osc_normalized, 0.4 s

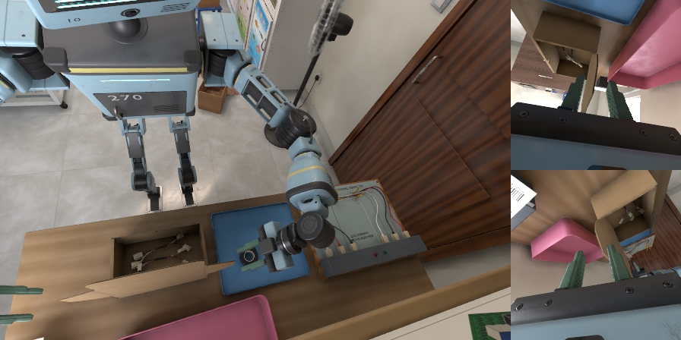R 644 -241 218, 12 69 -71, -94 31 14, 36. L 651 213 196, 2 -71 -70, 100 1 1, 36. Base. Camera 750 85 860, -45 29 -84, 25 95 19

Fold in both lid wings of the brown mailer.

[0.057, 0.086, -0.093, 0.001, -0.189, 0.441, 0.35, 0.000, 0.000, 0.000, 0.000, 0.000, 0.000, 0.35, 0.000, 0.000, 0.000]
